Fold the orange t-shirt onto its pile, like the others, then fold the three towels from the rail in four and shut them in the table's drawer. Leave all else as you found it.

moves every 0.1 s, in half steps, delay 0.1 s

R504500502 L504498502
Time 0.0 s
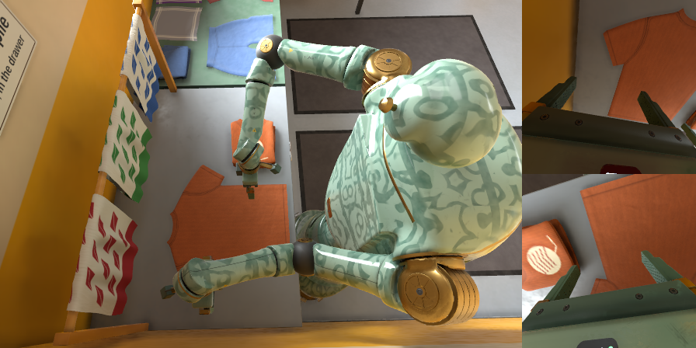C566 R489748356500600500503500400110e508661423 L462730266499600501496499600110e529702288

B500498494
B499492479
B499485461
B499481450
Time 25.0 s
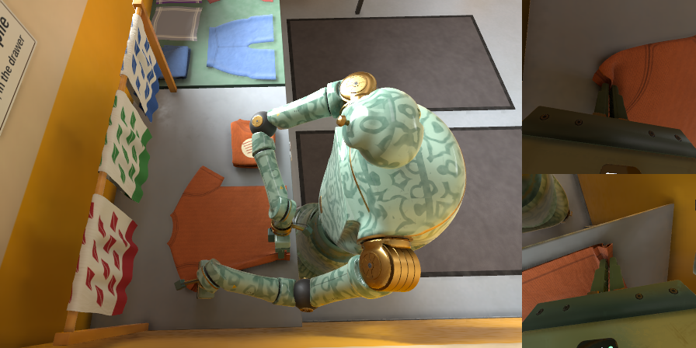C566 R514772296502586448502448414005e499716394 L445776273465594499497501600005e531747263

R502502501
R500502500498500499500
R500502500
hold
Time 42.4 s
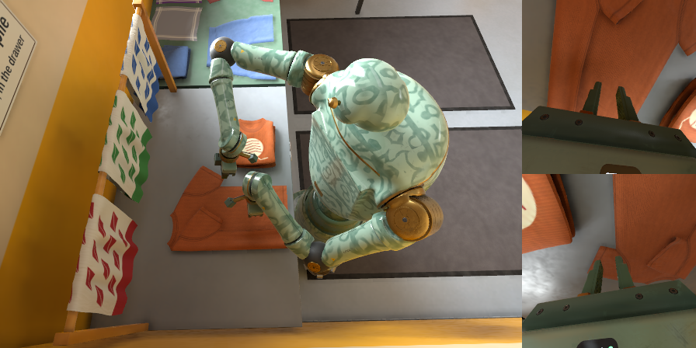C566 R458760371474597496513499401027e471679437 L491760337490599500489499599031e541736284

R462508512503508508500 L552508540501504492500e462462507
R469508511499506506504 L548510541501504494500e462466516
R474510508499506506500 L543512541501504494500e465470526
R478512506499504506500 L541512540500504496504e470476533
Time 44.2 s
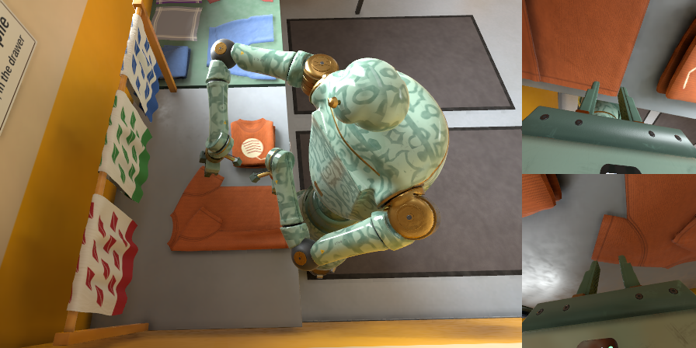C566 R444765375465594499502500400035e472682438 L512765357500600500497499600035e534729287

hold
R503502497 L503504499
R503510499 L503510499
R502518501 L504518500
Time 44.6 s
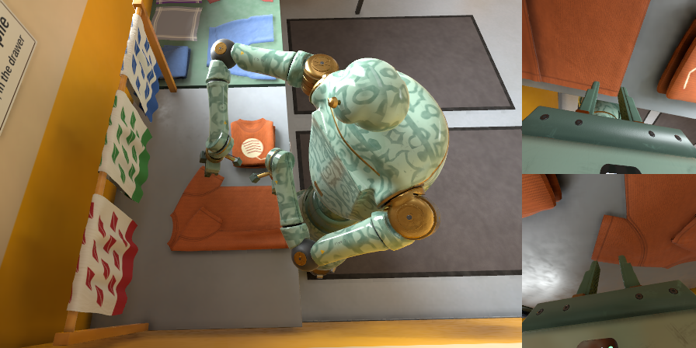C566 R444765375465594499502500400035e471682438 L512765357500600500497500600035e535729287

R499526502 L504528502e509518534
R497528501 L503532503498500499500e512522538
R500530500 L504534502
R497530501 L505532502
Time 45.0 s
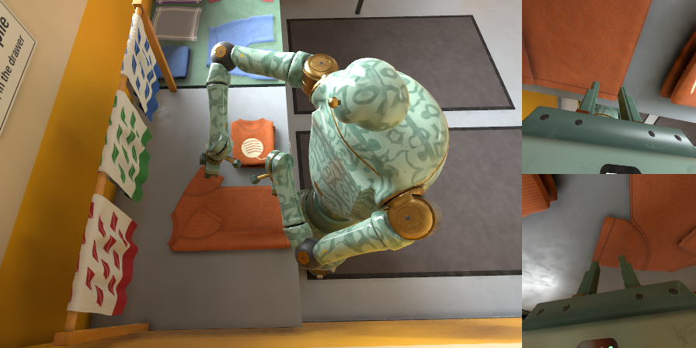C566 R443770375465594499502500400035e471686437 L512771357500600500497500600035e539734289

R499528502501498498500 L504528502
R500522500 L504522502
R503512499500500500500 L504514502
hold
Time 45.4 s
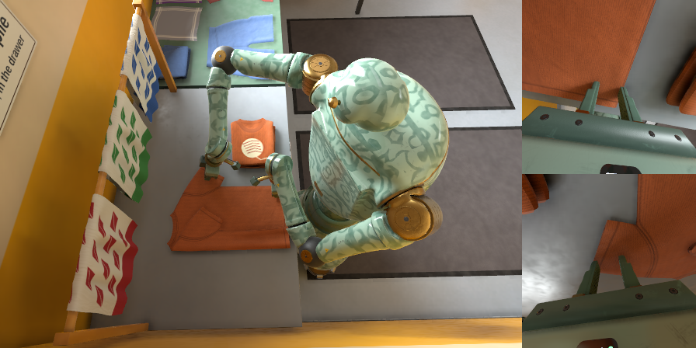C566 R442776376466594499503500400035e471688437 L512777358501600500497500600035e542737291

hold
hold
R503502499 L503502497
R503504499 L503504497
R503506499 L503506499
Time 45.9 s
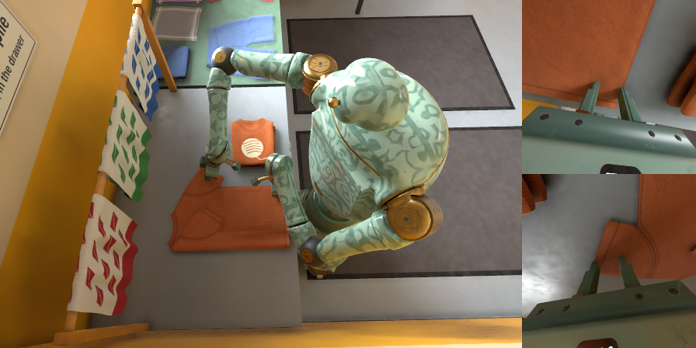C566 R442776376466594499503500400035e471688437 L512777358500600500497500600035e542737291

L503506499
R502506496
R501506498
R503506499
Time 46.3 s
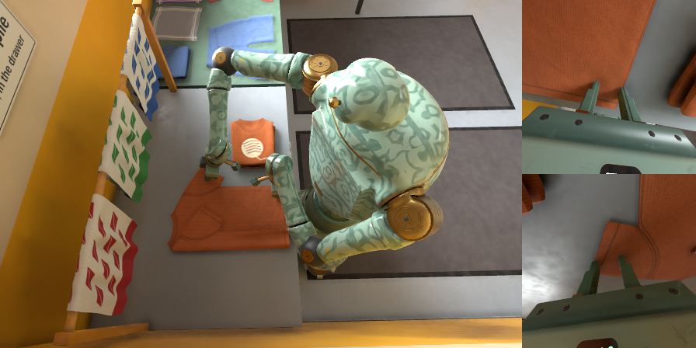C566 R442777376466594499503500400035e471689436 L512777358500600500497500600035e542737291

hold
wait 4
R503506497500500500494 L503506497500500500494
R504506495 L503506493
R503506493500500500494 L504506491500500500490
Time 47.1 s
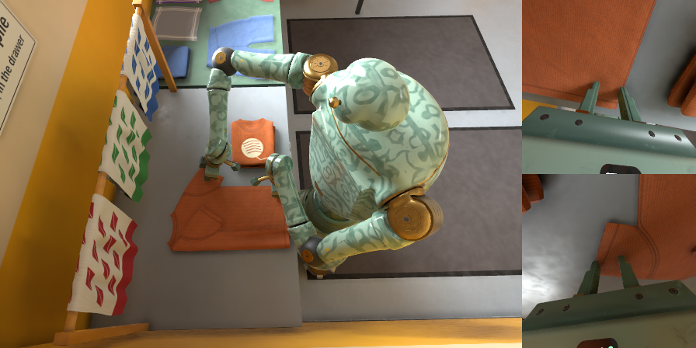C566 R442777376466594499503500400029e471689436 L512777358500600500497500600029e542737290

R504506491 L502506490
R504506491500500500493 L502506490500500500492
R504506491 L503506488
R504506491500500500494 L503506488500500500495
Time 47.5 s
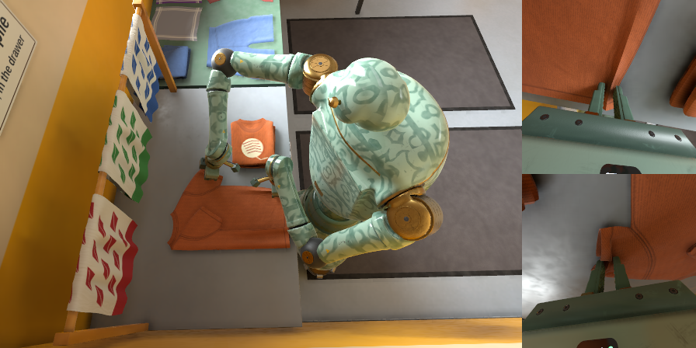C566 R442777374465594499503500400017e471689435 L512777357500600500498500600017e542737289

R504506491 L503506488
R504506491501500498497 L502506490500498500496
R504508491 L502508490
R504506491498500499495 L504506491
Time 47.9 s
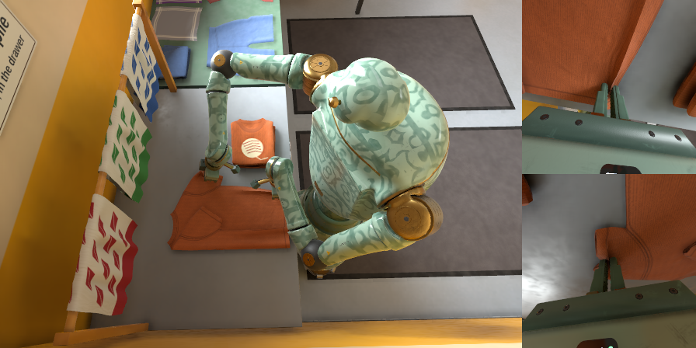C566 R442777373466594500502500400006e470689433 L512777355500600500497500600007e542737288

R504506495 L503506493
hold
hold
hold
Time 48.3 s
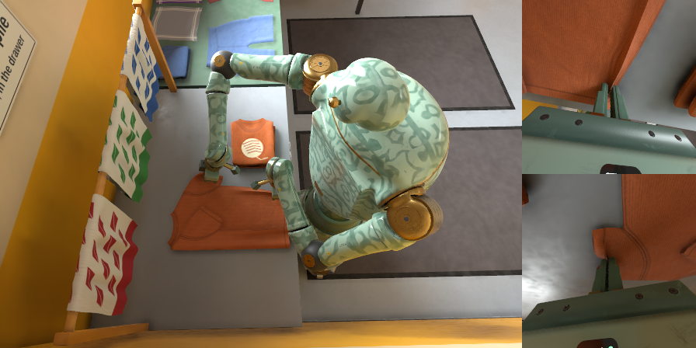C566 R442777372466594499502500400002e470689433 L512777355500600500497500600007e542737287

R503508497
hold
L502508496
hold
R504506500
L502506496
R503508499
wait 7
R505506498 L502508496
hold
R503508499 L502506495
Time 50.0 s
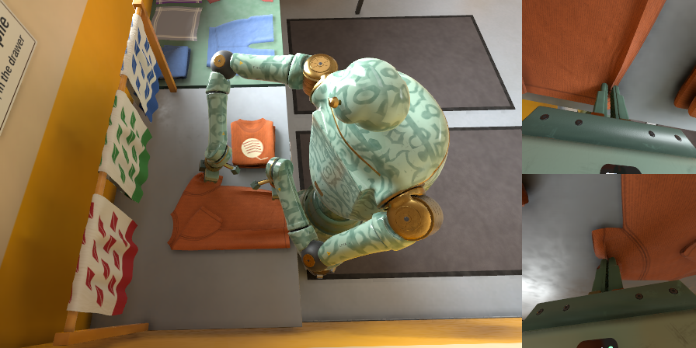C566 R442777372466594499502499400002e470689433 L512777355500600500497500600007e542737287

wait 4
R504506500
L502508496
R503508499
hold
L502506496
hold
hold
R504506500
hold
R503508499
hold
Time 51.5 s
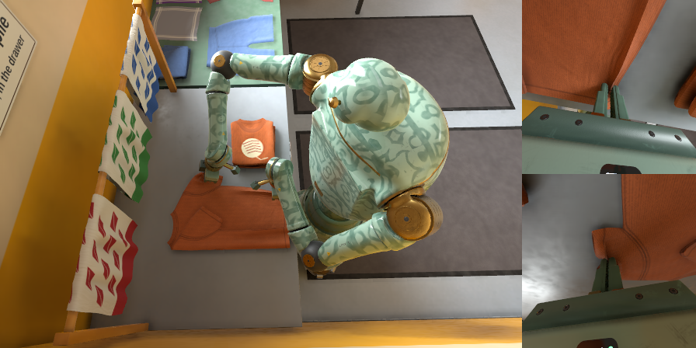C566 R442777372466594499503499400002e470689433 L512777355500600500497500600007e542737287

L502508496
hold
hold
L502506496
hold
R504506500
hold
R503508499
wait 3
L502508496
hold
L502506496
R504506500
hold
hold
R504496495 L502504495
R504486491 L502500495
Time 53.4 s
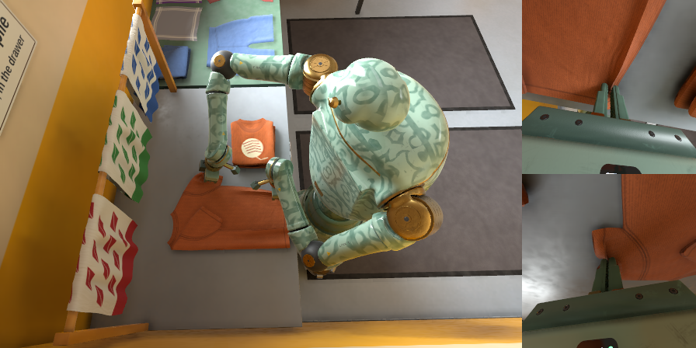C566 R442776372466594499502499400002e470689433 L512777355500600500497500600007e542737287

R504476486 L503496493
R505470485 L504492491
R505468478503500499500 L504490491500500500495
R505466474 L502490490502500501500
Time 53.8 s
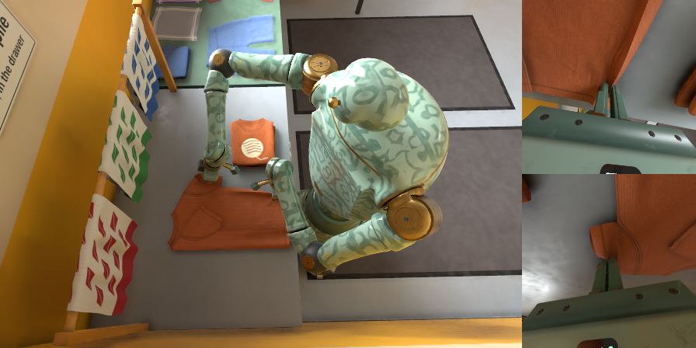C566 R442770369466594499502500400002e470685431 L512775353500600500497500600004e541736286

R506468467504500500500 L502490486504500500500
R505466463506498501500 L503490484506500501500
R507468455506498501500 L504490482506500501500
R506470450506500501500 L504490482506500501500
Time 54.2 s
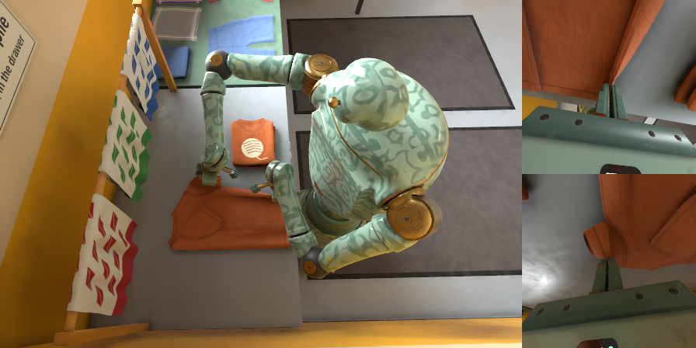C566 R442763361466594502503504400002e468681423 L512772350500600504497496600004e542736281

R506474446506500501500 L504490480506500501500
R505476443508500501500 L503492477506500501500
R507482440509500500500 L504494476506500501500
R506488437506500501500 L504494476506500501500
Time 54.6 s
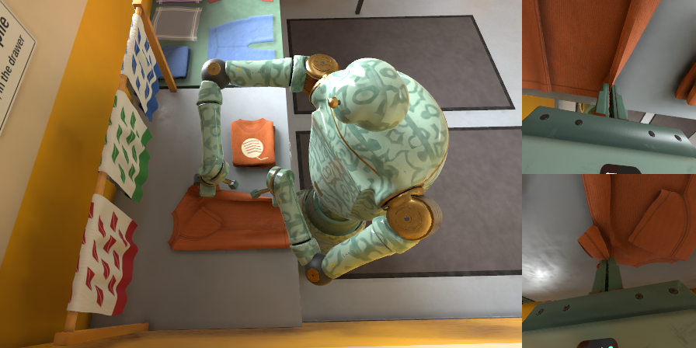C566 R443757349466594508503510400002e467678409 L512770346500600508497492600004e545736276

R505494434506500501500 L504496476506502501500e504504500
R506498437506500501500 L504498476507500499500
R508504438506500501500 L504502476509500500500
R506510441506500501500 L503504477508500501500
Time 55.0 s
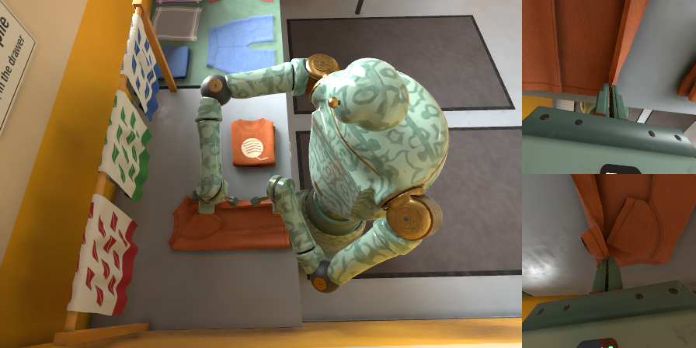C566 R443757336466593513503514401002e469678393 L512769341500599514497486599004e550737271

R506518446506498501500 L504504480506500501500
R505522450506498501500 L503504479506500501500
R504524456506500501500 L504508482506500501500
R504526460506500501500 L505510485506500501500
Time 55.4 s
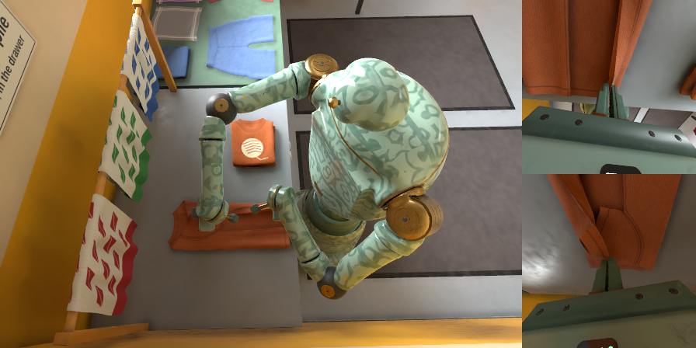C566 R443761325466592518503520402002e474682379 L513770337500598519498481598004e555739268

R506528467505500502500 L504510486506500501500
R503530473505500502500 L502510490506500501500
R503530477 L502508490506500501500
R504528482504500500500 L503510493506500501500
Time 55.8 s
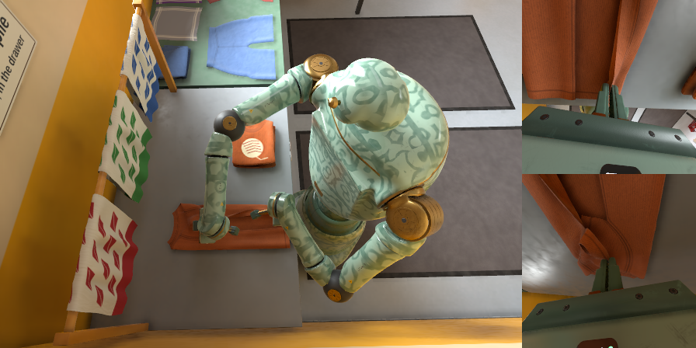C566 R444767319466591521503524403002e479688370 L513771335500597523498477597004e559741266

R504526486504498500500 L502510495
R504524491504500502500 L504508495504500502500
R502514495502500501500 L503506497
L503504497e481502522
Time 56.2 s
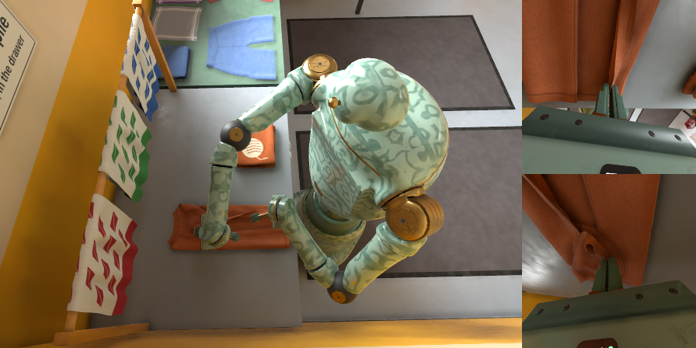C566 R444772317466591524503526404002e483692366 L513773334499597526498474597004e561742266

hold
hold
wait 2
R503494497
R504488495
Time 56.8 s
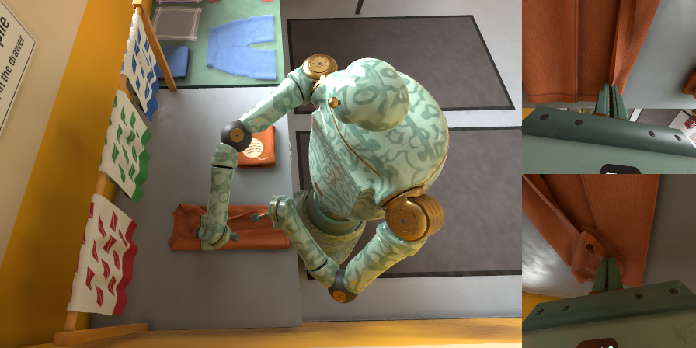C566 R444771317466591524503526404002e483692366 L513773334499597525498475597004e562742266

R506484492
R507486488
R506490485
R506494485
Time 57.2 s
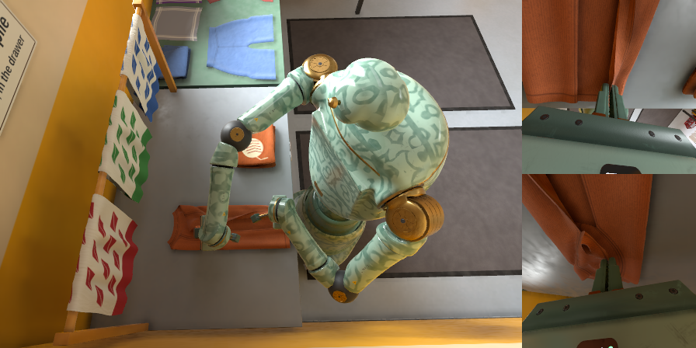C566 R445768315466591524503526404002e484690364 L513773334499597525498475597004e562742266

R508500486
R508506486
R507510488
R509512489
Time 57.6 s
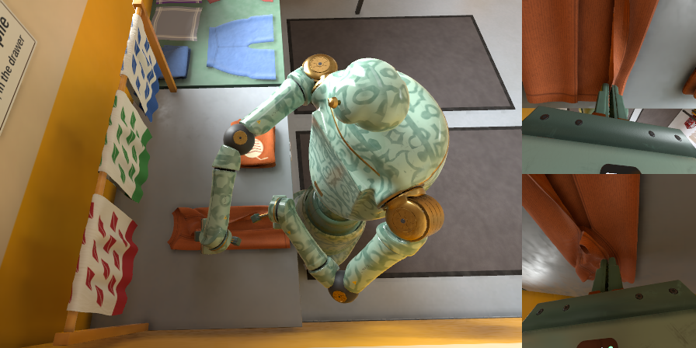C566 R446768313466591524503526404002e486691361 L513773334499597525498475597004e562742266

hold
hold
hold
hold
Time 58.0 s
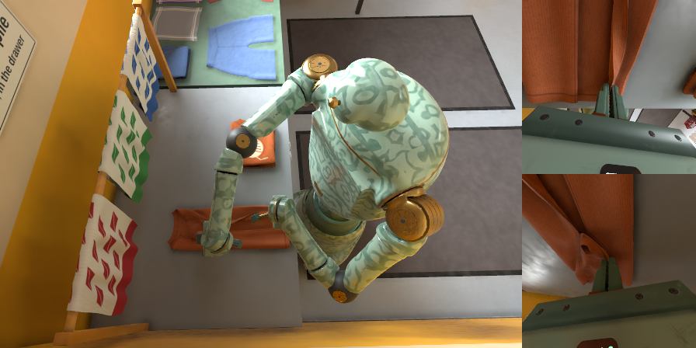C566 R446770312466591524503526404002e487692361 L513773334499597525498475597004e562742266

R501502498
hold
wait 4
R496502505
R492502509 L503504499
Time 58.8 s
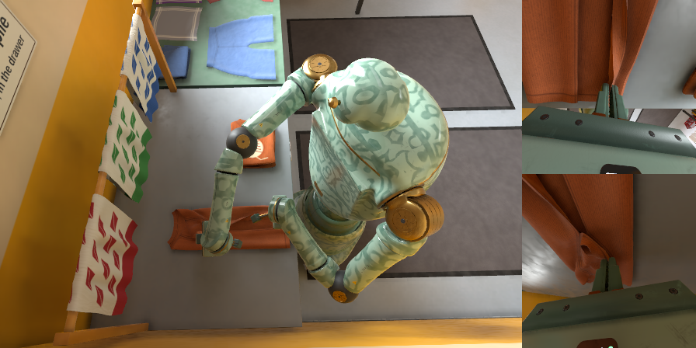C566 R446770312466591524503526404002e487692361 L513773334499597525498475597004e562742266

R491502511 L502504501
R492502508500500500510 L502502501500500500510
R497502503500500500506 L503502499500500500504
hold
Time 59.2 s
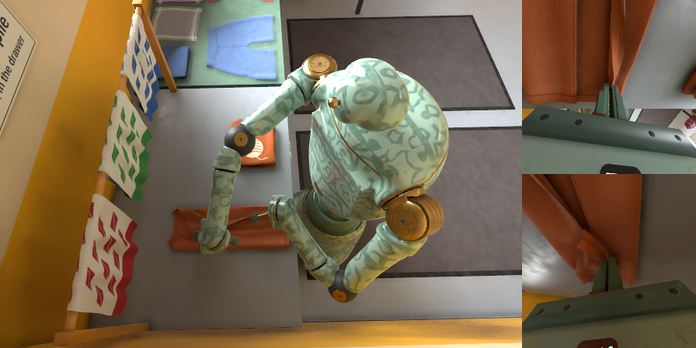C566 R444770314466591523503526404010e485692362 L513773335499597525498475597014e562742266

R502500501
R502500501502500501508 L503500499500500500508
R503500499
R503500497500500500508 L503500497500500500509
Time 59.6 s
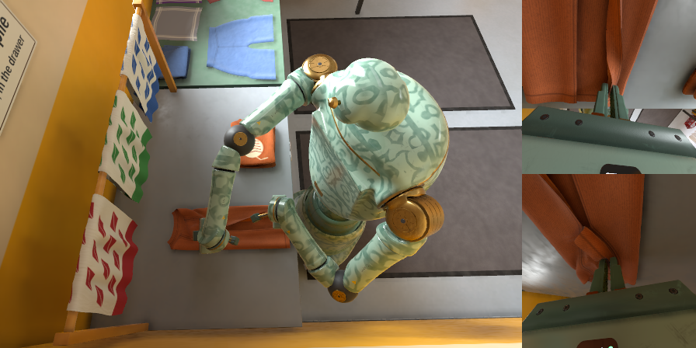C566 R443770314466591524503527404014e486692362 L513772335499597525498475597015e561742266

R503498499 L503500497
L503498499
R502496501496500500500 L502496501498500499500
R503492503491500500500 L504492502494500499500
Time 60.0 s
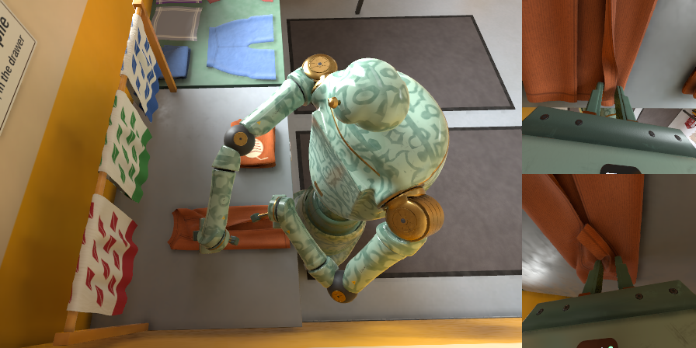C566 R444770314466591523503526404022e484691363 L513772335499597525498475597022e560741266

R500486509488500501500 L505488504493500501500
R501482513487500501500 L504486506494500499500
R502476516487500499500 L504482506492500499500
R500474520489502500500e462488566 L506478507492500499500
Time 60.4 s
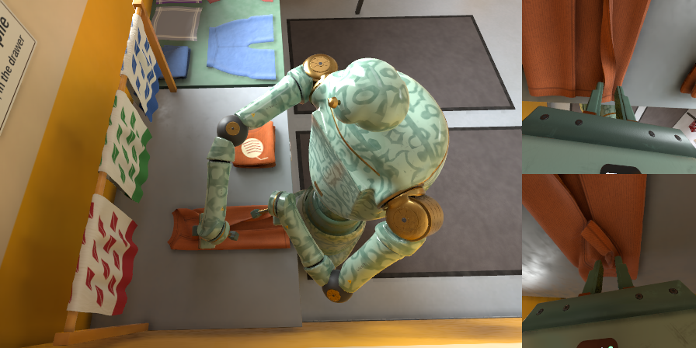C566 R443766317465592515503517402022e477687373 L513769336500598520498480598022e554738266

R499470522489502500500 L507476510491500500500
R501472522489500500500 L505478509494500499500
R501480513 L504486506496500500500
R503494503498500499500 L504496502
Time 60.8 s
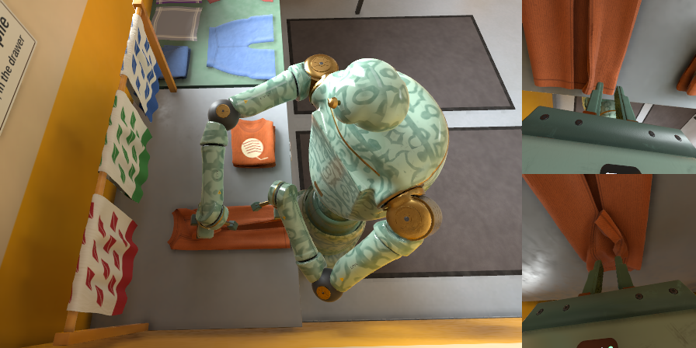C566 R443760321465593507503509400022e473683382 L513764338500599514498486599022e547733267

hold
hold
R499510513498500499494 L503510497494500499495
R497520527494500499488 L504516495487500499489e468490532
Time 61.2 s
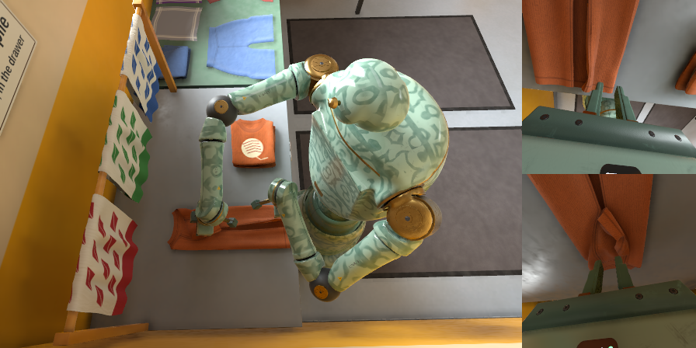C566 R442760322465594507503508400016e472683383 L514764338500599512498488599017e546732267

R495524531492500499500 L504520495483500499500e465488535
R498524525492500499500 L504520495482498501497e463484534
R500522515493500501500 L505520493482500501500e463484534
R500524509496500500500 L504520491485500500500
